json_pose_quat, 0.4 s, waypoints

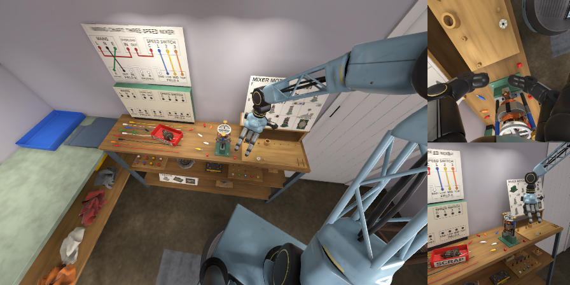R 553 325 159, -1 0 -100, -100 2 1, 31, tips 0 -28 158, 30 125 157, 0 26 160, -30 125 157. Camera 14 242 806, 50 31 -81, 53 -85 0
{"arm": {"position": [0.553, 0.325, 0.159], "rotation": [0.003, 0.698, -0.716, -0.003], "gripper": 0.031, "thumb": [0.000, -0.028, 0.158], "index": [0.030, 0.125, 0.157], "middle": [0.000, 0.026, 0.160], "ring": [-0.030, 0.125, 0.157]}}

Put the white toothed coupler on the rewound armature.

{"arm": {"position": [0.540, 0.238, 0.038], "rotation": [0.002, 0.775, -0.632, -0.002], "gripper": 0.030, "ring": [-0.030, 0.125, 0.156]}}
